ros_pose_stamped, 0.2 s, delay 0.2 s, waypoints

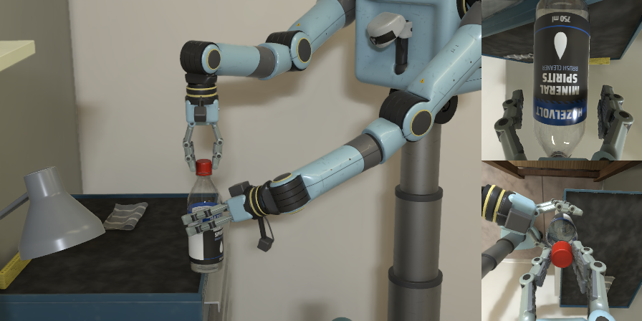R 635 -59 258, 0 0 -100, 82 -57 0, 33. L 640 -67 138, 36 -85 -37, 92 39 0, 104. Camera 1569 1301 732, -58 -77 -27, -79 61 -2
right_pose: {position: {x: 0.6348, y: -0.0589, z: 0.2578}, orientation: {x: 0.886, y: 0.463, z: 0.000, w: 0.001}}
right_gripper: {position: 0.0328}
left_pose: {position: {x: 0.6405, y: -0.0670, z: 0.1382}, orientation: {x: 0.457, y: 0.691, z: -0.309, w: 0.468}}
left_gripper: {position: 0.1037}

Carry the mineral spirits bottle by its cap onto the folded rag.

right_pose: {position: {x: 0.6340, y: -0.0660, z: 0.2609}, orientation: {x: 0.885, y: 0.466, z: 0.000, w: -0.002}}
right_gripper: {position: 0.0002}
left_pose: {position: {x: 0.6282, y: -0.0390, z: 0.1503}, orientation: {x: 0.456, y: 0.694, z: -0.308, w: 0.464}}
left_gripper: {position: 0.1028}
